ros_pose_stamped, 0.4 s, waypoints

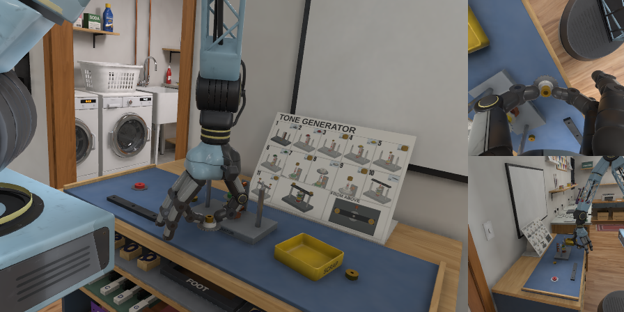R 478 -58 76, 0 0 -100, -81 59 -1, 20, tips 0 -23 158, 30 94 176, 0 20 160, -30 97 176. Camera -99 -438 411, 84 48 -26, 52 -85 9
pose: {position: {x: 0.4783, y: -0.0577, z: 0.0764}, orientation: {x: -0.452, y: 0.892, z: -0.003, w: 0.000}}
gripper: {position: 0.0197}
thumb: {thumb_x: 0.0000, thumb_y: -0.0232, thumb_z: 0.1580}
index: {index_x: 0.0303, index_y: 0.0940, index_z: 0.1759}
middle: {middle_x: 0.0000, middle_y: 0.0198, middle_z: 0.1603}
ring: {ring_x: -0.0303, ring_y: 0.0975, ring_z: 0.1756}

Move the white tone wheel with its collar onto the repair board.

pose: {position: {x: 0.4770, y: -0.0575, z: 0.0263}, orientation: {x: -0.452, y: 0.892, z: -0.004, w: -0.001}}
gripper: {position: 0.0048}
thumb: {thumb_x: 0.0000, thumb_y: -0.0197, thumb_z: 0.1565}
middle: {middle_x: 0.0000, middle_y: 0.0153, middle_z: 0.1583}
ring: {ring_x: -0.0303, ring_y: 0.0964, ring_z: 0.1756}
